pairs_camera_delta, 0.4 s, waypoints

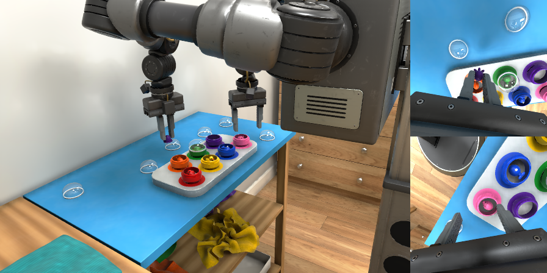R 139 -36 1065, 6 92 38, -97 14 -18, 70. L -115 -6 982, 6 92 38, 86 -25 45, 17. Base. Camera 475, -6 -92 -39

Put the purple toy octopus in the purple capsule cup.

R: position x=+53 y=-16 z=+58 rotation rx=+1.0 ry=+17.4 rz=+7.5 | L: position x=+57 y=-30 z=+30 rotation rx=-3.0 ry=-45.2 rz=-19.0 grip=-2 | base forward=+0 left=+0 turn_left=+0.0
